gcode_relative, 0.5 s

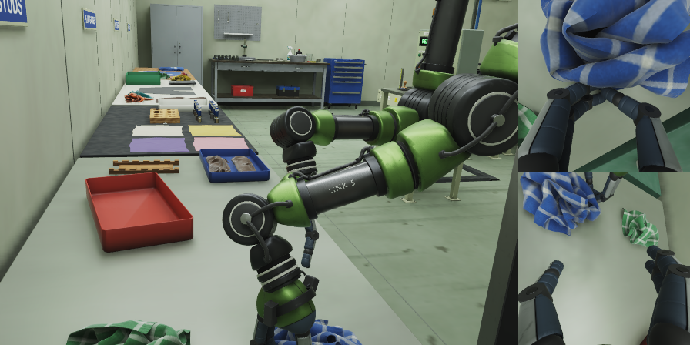R 500 -28 947, 47 54 -70, 83 0 56, 120, tips 0 -69 146, 12 68 146, -12 68 147. L 544 185 840, 0 0 -100, -62 78 0, 0, tips 0 5 141, 12 -7 144, -12 -3 143. Base. Camera 707 726 1316, -20 -94 -29, -98 20 4

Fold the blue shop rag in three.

T1 G91 G1 X0.0 Y0.0 Z0.0 A0.0 B0.0 C0.0 S119.8
T2 G91 G1 X0.0 Y2.8 Z27.9 A-5.5 B-4.6 C1.0 S0.0
T2 M100 (middle) 0.0 1.1 0.3
